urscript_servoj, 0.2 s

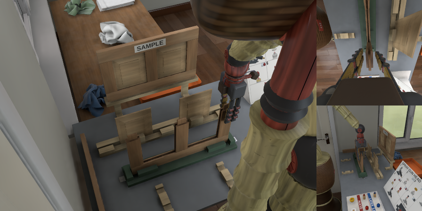R joints 13 1 33 105 0 41 -107, 492 -102 1000, 1 0 -100, 100 7 1, 41. Torso joints 243. Camera -162 338 1841, 67 -18 -72, -29 -95 -4
servoj([0.2221, 0.0146, 0.5685, 1.8348, 0.0071, 0.7084, -1.8637])
rq_move(175)
set_torso([0.243])

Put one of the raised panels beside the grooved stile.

servoj([0.2212, -0.0103, 0.5426, 1.8340, 0.0067, 0.7589, -1.8623])
